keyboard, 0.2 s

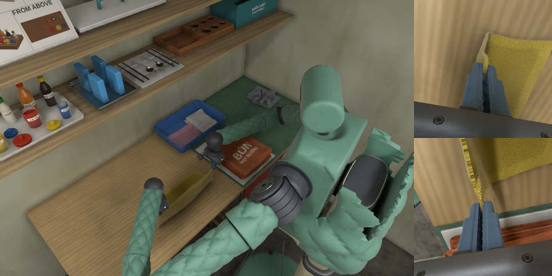R 39 1290 1071, -1 100 1, -72 -1 70, 3. L -230 1302 793, 0 100 1, -72 -1 70, 4. Base. Camera 1440, 0 71 71, 100 0 0

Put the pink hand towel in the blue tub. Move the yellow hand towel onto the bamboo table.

R> a14 f3 w14 k4 l4 x3 L> a14 f3 w11 k4 l4 x4
